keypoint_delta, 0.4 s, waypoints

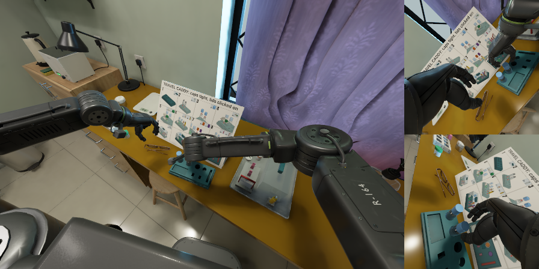R -56 514 335, 1 100 1, -29 -1 96, 34, tips 13 16 104, 20 63 105, 5 63 105, -9 35 53, -18 33 46. L -195 407 352, 0 100 0, -69 0 -73, 33, tips 12 -16 105, 20 -62 105, 5 -62 106, -8 -34 55, -18 -32 50. Base. Head 14 49. Camera 1370, 0 75 66, 100 0 0

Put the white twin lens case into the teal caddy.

R655476466489500491508501504t500500500i500500500m500500500r500500503l501500502 L501500500502500503496500496t500500500i500499500r500500500l500500500 B500500500 E499500
